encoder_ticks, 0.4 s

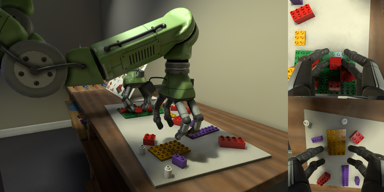R joints -1 -26 60 78 122 146 24, 425 -194 816, 0 0 -100, -14 99 0, 58, tips 18 -37 138, 18 37 138, -18 37 138, -18 -37 138. L joints 1 -18 43 83 154 135 138, 438 106 792, 1 -40 -92, -100 -4 0, 37, tips 18 28 146, 18 -25 146, -18 -25 146, -18 25 146. Torso joints 674. Base. Camera 174 -596 1018, 37 90 -23, 93 -38 0
2041,1748,2727,2938,3432,3706,2323,58,18,-37,138,18,37,138,-18,37,138,-18,-37,138,2064,1846,2532,2994,3805,3583,3618,37,18,28,146,18,-25,146,-18,-25,146,-18,25,146,674,0,0,2048

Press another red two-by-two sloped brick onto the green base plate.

2041,1748,2727,2938,3432,3706,2324,58,18,-37,138,18,37,138,-18,37,138,-18,-38,138,2064,1847,2537,2993,3799,3591,3614,39,18,27,146,18,-28,147,-18,-26,146,-18,27,147,674,0,0,2048
